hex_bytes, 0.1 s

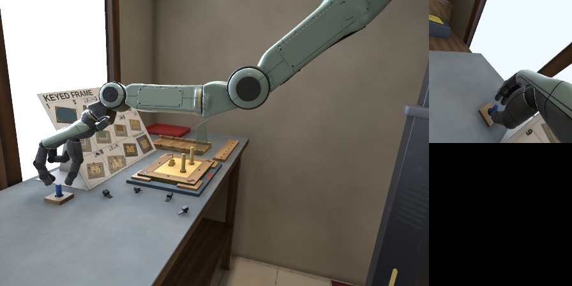R -387 324 690, -9 99 -7, -98 -10 -17, 26, tips 20 33 149, 30 79 150, 8 78 150, -14 49 80. Base. Camera 374, 2 28 96, 100 -7 0

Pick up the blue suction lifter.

8077F785A810804801C61800800800800800800800800800800800800800800800
